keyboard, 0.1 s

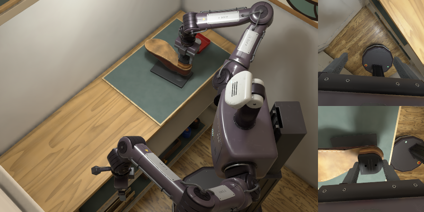R 150 1488 1187, 0 100 1, 83 1 -56, 54. L -114 1400 519, 0 100 0, -2 0 100, 110. Base. Camera 1669, 1 85 52, 100 -1 0

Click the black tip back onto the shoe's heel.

R> f2 x10 L> s1
